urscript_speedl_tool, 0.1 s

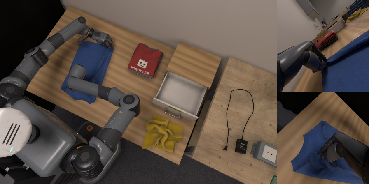R -342 1154 400, 35 91 -20, -80 41 44, 0, tips 12 38 124, 24 50 125, 6 54 125, -13 47 121. L -201 1165 696, 45 88 -13, -85 47 23, 0, tips 17 -36 123, 24 -50 125, 6 -47 124, -13 -47 121. Base. Camera 1196, 0 95 30, 100 0 0

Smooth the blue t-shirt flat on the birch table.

speedl(in_tool([0.002, 0.011, 0.006, 0.08, -0.01, 0.04]), a=5) # right
rq_move(255) # right
set_thumb([0.000, 0.000, 0.000]) # right
set_index([0.000, 0.000, 0.000]) # right
set_middle([0.000, 0.000, 0.000]) # right
set_ring([0.000, 0.000, 0.000]) # right
speedl(in_tool([0.002, 0.008, 0.006, 0.06, 0.03, -0.01]), a=5) # left
rq_move(254) # left
set_thumb([0.000, 0.000, 0.000]) # left
set_index([0.000, 0.000, 0.000]) # left
set_middle([0.000, 0.000, 0.000]) # left
set_ring([0.000, 0.000, 0.000]) # left
set_base([0.000, 0.000, 0.00])
